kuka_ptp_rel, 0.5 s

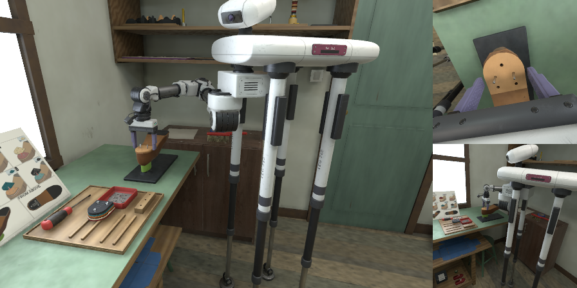R joints 96 101 -81 132 -76 88 -25, 550 -163 140, 2 2 -100, 88 -48 1, 80. Torso joints 656. Base. Camera 567 874 521, -30 -89 -35, -95 31 2

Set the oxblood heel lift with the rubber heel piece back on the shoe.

PTP_REL {A1 -7.51, A2 3.21, A3 2.74, A4 -1.75, A5 4.03, A6 0.33, A7 6.40}
